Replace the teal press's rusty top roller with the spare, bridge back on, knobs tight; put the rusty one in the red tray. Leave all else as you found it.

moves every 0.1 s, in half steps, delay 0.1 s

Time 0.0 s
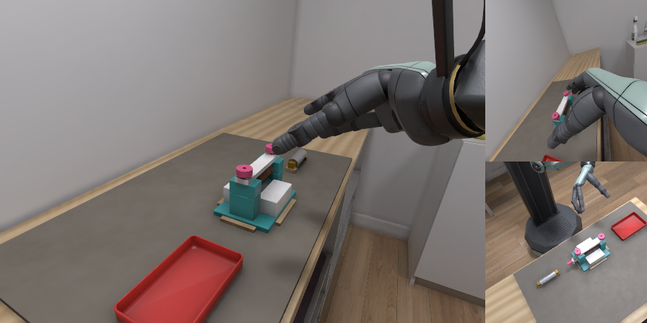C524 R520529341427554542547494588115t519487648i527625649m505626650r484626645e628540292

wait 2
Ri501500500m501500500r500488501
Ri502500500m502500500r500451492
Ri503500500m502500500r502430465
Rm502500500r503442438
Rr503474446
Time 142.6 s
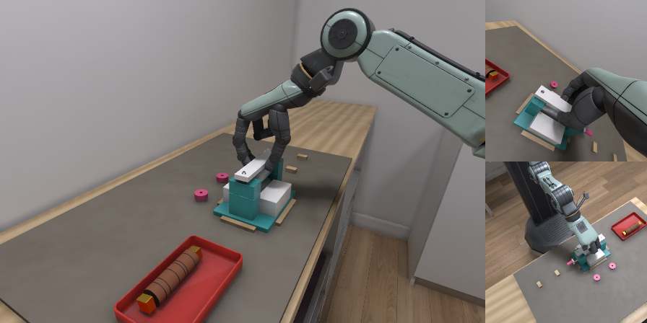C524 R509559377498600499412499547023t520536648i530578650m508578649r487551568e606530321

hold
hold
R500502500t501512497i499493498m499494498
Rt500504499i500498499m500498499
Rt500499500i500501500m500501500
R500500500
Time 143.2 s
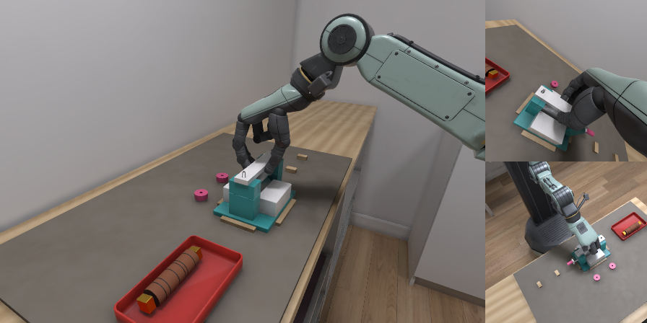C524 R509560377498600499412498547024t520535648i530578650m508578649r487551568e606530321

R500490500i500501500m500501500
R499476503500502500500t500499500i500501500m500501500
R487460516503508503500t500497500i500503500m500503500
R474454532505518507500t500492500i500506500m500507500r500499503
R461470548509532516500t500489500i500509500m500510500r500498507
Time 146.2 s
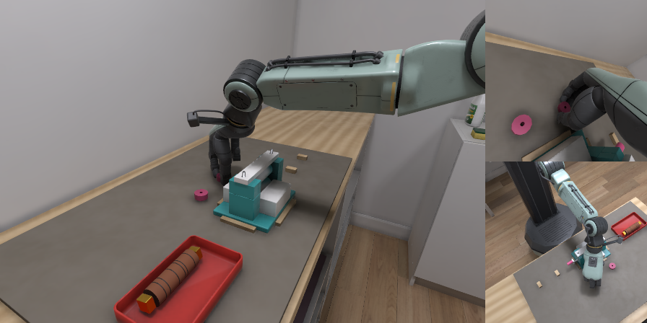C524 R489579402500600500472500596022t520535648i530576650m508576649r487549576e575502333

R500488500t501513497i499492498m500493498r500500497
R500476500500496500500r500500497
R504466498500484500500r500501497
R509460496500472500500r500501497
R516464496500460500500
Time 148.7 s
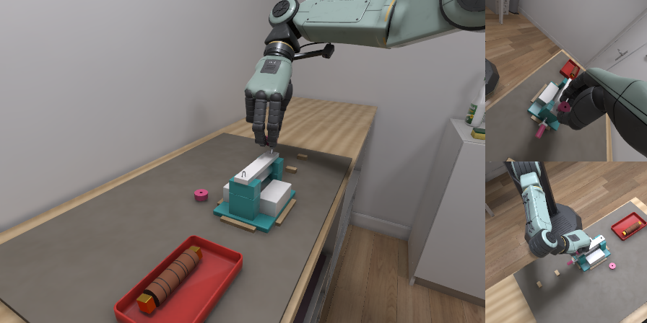C524 R516551392499600500463500407021t520535648i531576650m508576650r487551567e582484360

R504500498
hold
hold
R500500500
R498504501
R498506501
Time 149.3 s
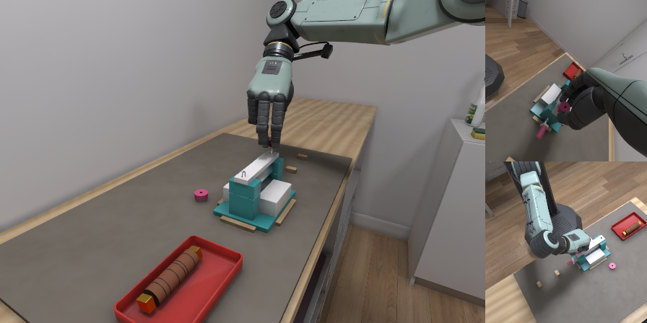C524 R517551391500600500465500406021t520535648i531576650m508576650r487551567e581484360

R500508500
R502508499
R502508499
R500510500
R500508500500502500500
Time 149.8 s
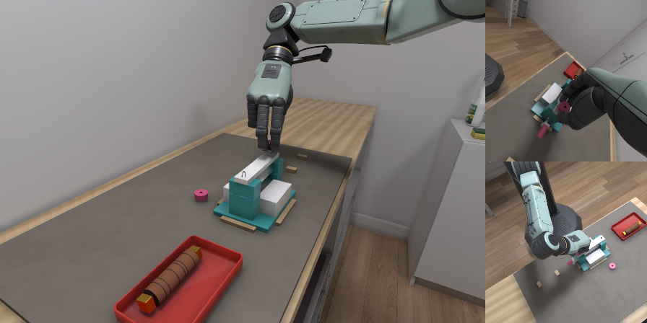C524 R517554391500600500465500406021t520535648i531576650m508576650r487551567e581482361

R498504501500512500500
R500502500500522500500
R500502500500532500500
R500502500500540500500
R500502500500548500500
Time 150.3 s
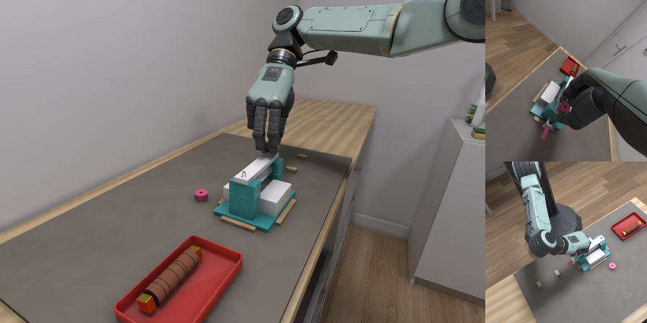C524 R517554391500600500447500415021t520535648i531575650m508576650r487551567e587496356

R500502500500554500500
R499500498500560500500
R499502498500566500500
R500502500501570502500
R499502498501574502500
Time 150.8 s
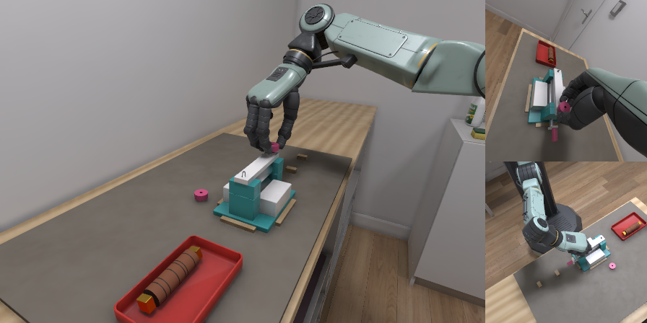C524 R517554391500600500410500457021t520535648i531575650m508576650r487551567e599515345

R499502498500578500500
R499502498500576500500
R499502498500574500500
R499502498502574499500
R499502498502572499500
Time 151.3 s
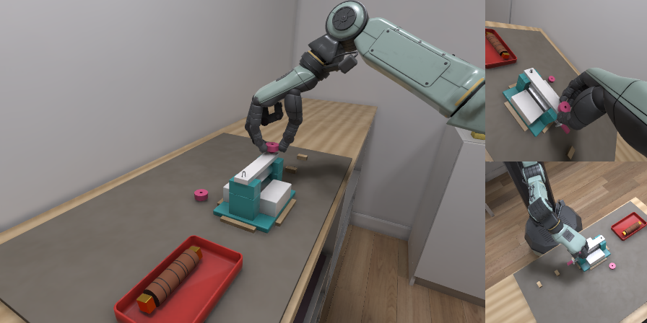C524 R517554391500600499404500527021t519535648i531575650m508576650r487551567e606526330

R499502498500572500500
R497502499500570500500
R497502499502570499500
R497502499501572497500
R498502501501572497500
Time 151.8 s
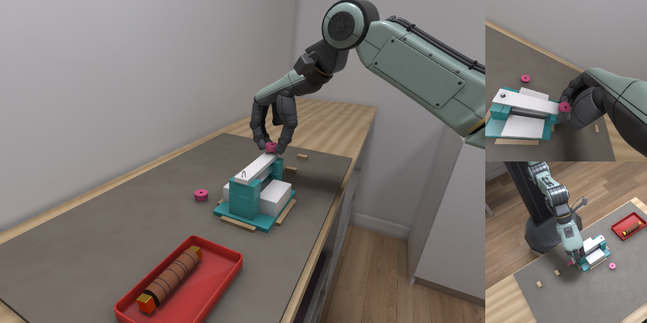C524 R517554391499600500443500582021t519535648i531575650m508576650r487551567e602528322

R498502501501572497500
R497500499501576497500
R498502501499578498500
R498502501500580500500
R497500499501580497500t503514496i499495498
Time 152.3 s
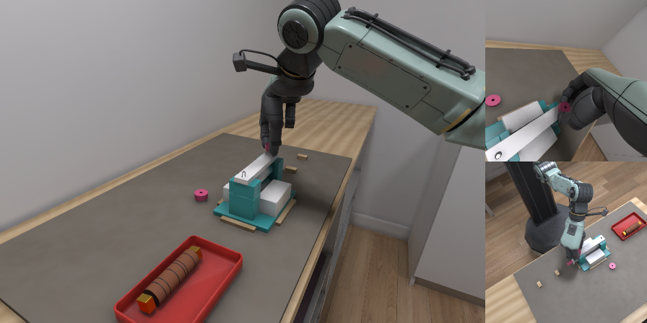C524 R516554391499600499512501599021t519535648i531575650m508576650r487551567e589520322

R498500501501578497500
R498500501499574498500
R498500501499568498500
R498500501499560498500
R498500501499556498500
